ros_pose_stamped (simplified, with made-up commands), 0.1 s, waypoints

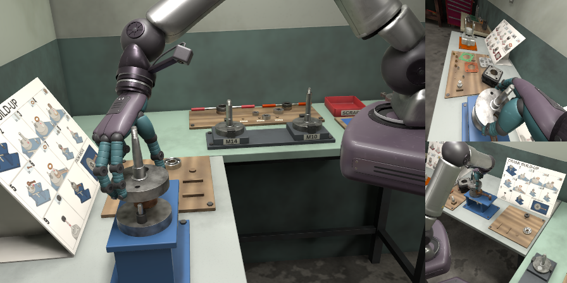R 394 429 190, -25 0 -97, 0 100 0, 85, tips 16 -2 124, 23 98 125, 5 98 125, -10 43 56, -22 42 51. Base. Camera -17 837 491, 50 -77 -40, -84 -53 -4
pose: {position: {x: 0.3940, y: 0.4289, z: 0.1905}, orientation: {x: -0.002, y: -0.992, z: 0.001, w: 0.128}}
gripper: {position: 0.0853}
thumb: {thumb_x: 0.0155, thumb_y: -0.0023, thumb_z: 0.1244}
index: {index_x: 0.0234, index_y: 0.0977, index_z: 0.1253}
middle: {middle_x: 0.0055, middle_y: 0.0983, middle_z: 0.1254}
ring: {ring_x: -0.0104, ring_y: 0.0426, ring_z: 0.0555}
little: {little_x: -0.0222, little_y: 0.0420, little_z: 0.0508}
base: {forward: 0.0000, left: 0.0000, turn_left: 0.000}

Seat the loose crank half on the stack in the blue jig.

pose: {position: {x: 0.3943, y: 0.4290, z: 0.1942}, orientation: {x: 0.001, y: -0.992, z: 0.003, w: 0.127}}
gripper: {position: 0.0715}
thumb: {thumb_x: 0.0194, thumb_y: 0.0444, thumb_z: 0.1194}
index: {index_x: 0.0220, index_y: 0.0736, index_z: 0.1262}
middle: {middle_x: 0.0061, middle_y: 0.0755, middle_z: 0.1233}
ring: {ring_x: -0.0097, ring_y: 0.0421, ring_z: 0.0556}
little: {little_x: -0.0211, little_y: 0.0403, little_z: 0.0525}
base: {forward: -0.0005, left: 0.0000, turn_left: 0.000}
